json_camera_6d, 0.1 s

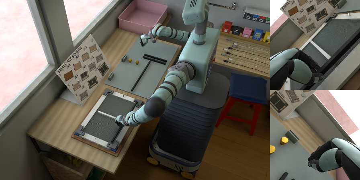R 63 -342 1979, -10 63 77, -90 -38 20, 0, tips 13 37 104, 18 44 105, 4 41 105. L -80 210 1576, 0 59 81, 86 41 -30, 5, tips 12 -30 104, 17 -48 105, 3 -47 105. Base. Camera 1384, 0 -66 -75
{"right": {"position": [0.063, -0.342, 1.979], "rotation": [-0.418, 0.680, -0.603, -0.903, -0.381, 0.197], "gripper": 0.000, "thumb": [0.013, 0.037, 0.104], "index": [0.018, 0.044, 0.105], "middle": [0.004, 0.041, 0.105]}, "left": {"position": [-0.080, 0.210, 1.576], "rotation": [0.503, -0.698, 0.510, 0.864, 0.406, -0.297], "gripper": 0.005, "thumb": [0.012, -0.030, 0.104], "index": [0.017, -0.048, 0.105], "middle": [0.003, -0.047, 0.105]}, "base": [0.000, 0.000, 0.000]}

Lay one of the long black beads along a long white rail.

{"right": {"position": [0.063, -0.342, 1.979], "rotation": [-0.418, 0.679, -0.604, -0.903, -0.381, 0.198], "gripper": 0.000, "thumb": [0.012, 0.039, 0.103], "index": [0.018, 0.042, 0.104], "middle": [0.003, 0.040, 0.104]}, "left": {"position": [-0.080, 0.209, 1.576], "rotation": [0.503, -0.698, 0.509, 0.864, 0.406, -0.297], "gripper": 0.000, "thumb": [0.013, -0.045, 0.099], "index": [0.017, -0.038, 0.102], "middle": [0.004, -0.041, 0.103]}, "base": [0.000, 0.000, 0.000]}
